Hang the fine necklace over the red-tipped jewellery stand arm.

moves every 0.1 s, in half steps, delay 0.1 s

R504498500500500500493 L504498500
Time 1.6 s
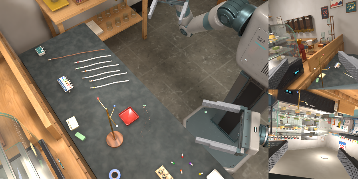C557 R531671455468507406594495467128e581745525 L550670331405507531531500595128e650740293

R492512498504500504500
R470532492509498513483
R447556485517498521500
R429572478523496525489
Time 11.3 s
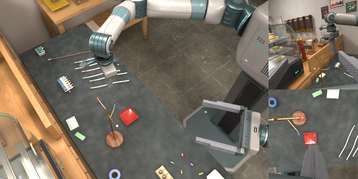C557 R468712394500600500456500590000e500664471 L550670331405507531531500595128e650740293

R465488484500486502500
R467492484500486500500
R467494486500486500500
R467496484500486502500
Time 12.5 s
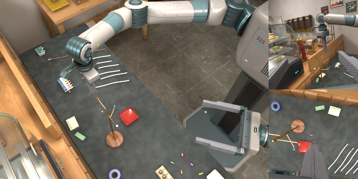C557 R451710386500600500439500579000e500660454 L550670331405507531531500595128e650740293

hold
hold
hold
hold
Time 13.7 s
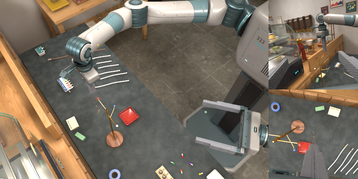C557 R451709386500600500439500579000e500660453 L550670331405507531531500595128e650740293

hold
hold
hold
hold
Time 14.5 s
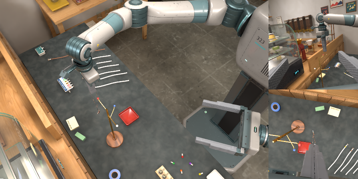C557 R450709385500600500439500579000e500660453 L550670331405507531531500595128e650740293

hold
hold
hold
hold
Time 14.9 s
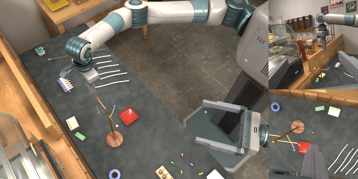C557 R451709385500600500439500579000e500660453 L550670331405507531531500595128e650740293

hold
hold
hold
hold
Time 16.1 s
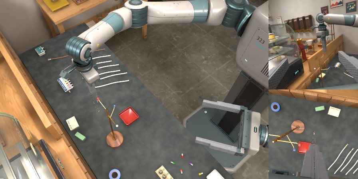C557 R451709385500600500439500579000e500660453 L550670331405507531531500595128e650740293

hold
hold
hold
hold
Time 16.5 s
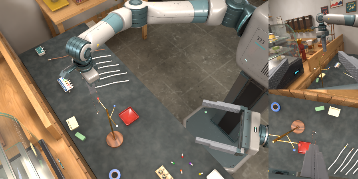C557 R451709385500600500439500579000e500660453 L550670331405507531531500595128e650740293

hold
hold
hold
hold
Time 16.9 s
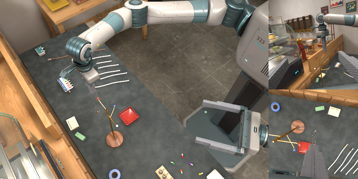C557 R451709385500600500439500579000e500660453 L550670331405507531531500595128e650740293

hold
hold
hold
hold
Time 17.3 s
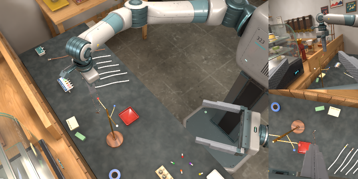C557 R451709385500600500439500579000e500660453 L550670331405507531531500595128e650740293

hold
hold
hold
hold
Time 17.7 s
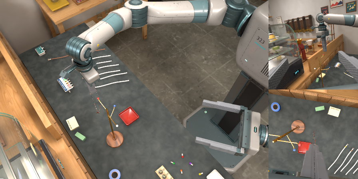C557 R451709385500600500439500579000e500660453 L550670331405507531531500595128e650740293

hold
hold
hold
hold
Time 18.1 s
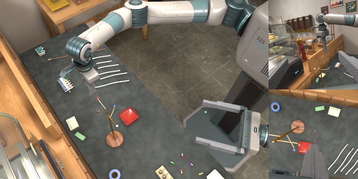C557 R451709385500600500439500579000e500660453 L550670331405507531531500595128e650740293

hold
hold
hold
hold
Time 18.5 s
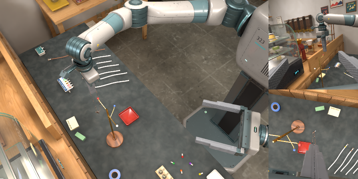C557 R451709385500600500439500579000e500660453 L550670331405507531531500595128e650740293

hold
hold
hold
hold
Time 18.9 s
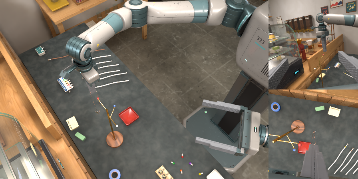C557 R451709385500600500439500579000e500660453 L550670331405507531531500595128e650740293

hold
hold
R511498491
R517500481
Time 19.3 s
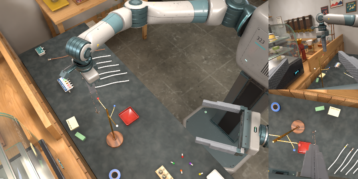C557 R451709385500600500439500579000e500660453 L550670331405507531531500595128e650740293

R524500473
R526500471
R526498471
R526498471
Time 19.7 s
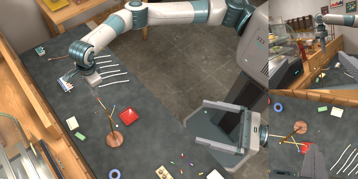C557 R454710381500600500439499579000e500660451 L550670331405507531531500595128e650740293

R524498473
R524498473
R524502473
R524508475
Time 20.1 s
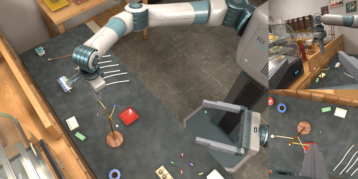C557 R458710376500600500439499579000e500660448 L550670331405507531531500595128e650740293

R519514479
R515518485
R511512491
hold
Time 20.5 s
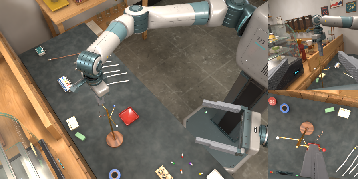C557 R461713372500600500439499579000e501661446 L550670331405507531531500595128e650740293

hold
hold
hold
hold
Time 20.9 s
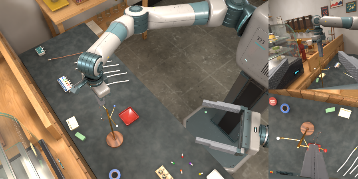C557 R461713372500600500439500579000e501662446 L550670331405507531531500595128e650740293

hold
hold
hold
hold
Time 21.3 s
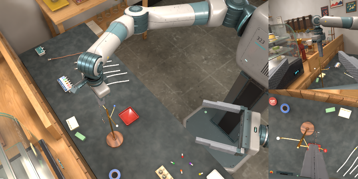C557 R461713372500600500439500579000e501662446 L550670331405507531531500595128e650740293

hold
hold
hold
hold
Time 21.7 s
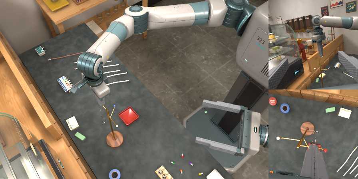C557 R461713372500600500439500579000e501662446 L550670331405507531531500595128e650740293

hold
hold
hold
hold
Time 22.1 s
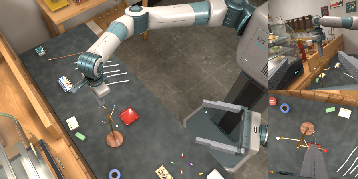C557 R461713372500600500439500579000e501662446 L550670331405507531531500595128e650740293

hold
hold
hold
hold
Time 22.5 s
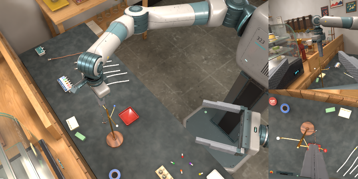C557 R461713372500600500439500579000e501662446 L550670331405507531531500595128e650740293

hold
hold
hold
hold
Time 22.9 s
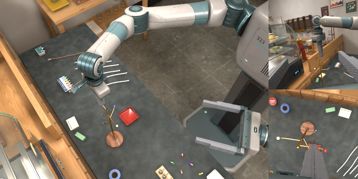C557 R461713372500600500439500579000e501662446 L550670331405507531531500595128e650740293

hold
hold
hold
hold
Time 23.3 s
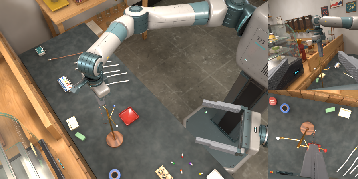C557 R461713372500600500439500579000e501662446 L550670331405507531531500595128e650740293

hold
hold
hold
hold
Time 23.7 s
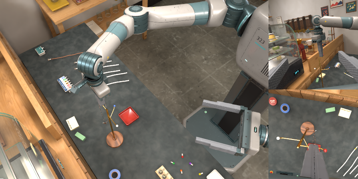C557 R461713372500600500439500579000e501662446 L550670331405507531531500595128e650740293

hold
hold
hold
hold
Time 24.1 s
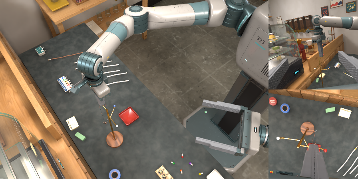C557 R461713372500600500439500579000e501662446 L550670331405507531531500595128e650740293

hold
hold
hold
hold
